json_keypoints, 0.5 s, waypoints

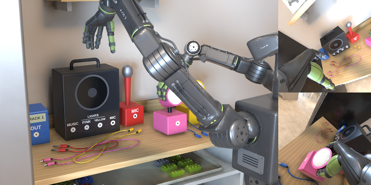R 531 42 160, 1 0 -100, 8 100 0, 75, tips 15 3 125, 22 92 125, 4 93 125, -12 91 122, -28 88 110. L 432 429 414, 0 0 -100, -100 0 0, 96, tips 15 12 123, 21 -106 124, 4 -106 125, -13 -107 122, -28 -104 102. Base. Camera -811 1146 627, 80 -55 -25, -57 -82 0
{"right": {"points": [529.2, 41.9, 280.0, 526.7, -5.0, 159.8, 534.5, 89.6, 160.3], "thumb": [15.0, 2.6, 124.5], "index": [21.7, 92.0, 125.4], "middle": [4.3, 93.1, 125.5], "ring": [-12.1, 91.2, 121.6], "little": [-27.9, 88.2, 109.6]}, "left": {"points": [432.3, 429.7, 534.2, 374.2, 429.3, 414.2, 490.2, 429.5, 414.2], "thumb": [15.0, 12.0, 123.1], "index": [21.1, -105.6, 124.2], "middle": [4.0, -106.2, 125.3], "ring": [-12.6, -106.9, 121.5], "little": [-28.2, -104.4, 102.2]}, "base": [0.0, 0.0, 0.000]}

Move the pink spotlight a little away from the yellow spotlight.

{"right": {"points": [516.2, 42.7, 272.4, 520.4, 2.4, 152.5, 526.8, 82.3, 152.7], "thumb": [16.0, 60.8, 108.6], "index": [20.6, 58.1, 121.4], "middle": [4.7, 74.7, 123.2], "ring": [-11.5, 81.9, 121.6], "little": [-27.9, 88.2, 109.7]}, "left": {"points": [432.8, 429.6, 534.0, 374.8, 429.4, 414.0, 490.8, 429.5, 414.0]}, "base": [0.1, 0.0, 0.000]}
